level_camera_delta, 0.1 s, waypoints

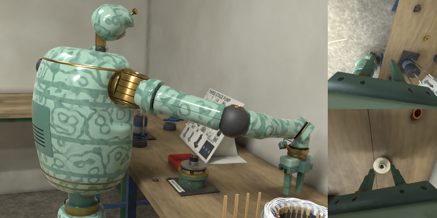R 459 511 1219, 0 100 0, 87 0 50, 45. L -320 340 1990, 0 100 0, 94 0 34, 42. Base. Camera 1412, 1 20 98, 100 -5 0

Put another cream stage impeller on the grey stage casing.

R498520498499514500500 L501499499500500500500 B500499500
